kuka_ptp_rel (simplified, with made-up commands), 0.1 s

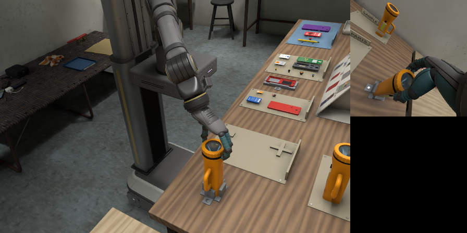R joints 59 45 16 67 12 40 -41, 493 -401 953, -3 0 -100, 96 -28 -3, 62, tips 13 2 105, 21 76 106, 5 76 105. Torso joints 534. Camera 766 -883 1460, -51 63 -59, 81 58 -8

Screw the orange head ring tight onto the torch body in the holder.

PTP_REL {A1 0.11, A2 1.12, A3 0.55, A4 -1.85, A5 -0.13, A6 1.97, A7 -1.93}
GRIP(55.1)
SET_thumb({thumb_x 0.0, thumb_y -1.1, thumb_z 0.0})
SET_index({index_x 0.0, index_y -1.3, index_z 0.0})
SET_middle({middle_x 0.0, middle_y -1.5, middle_z 0.0})
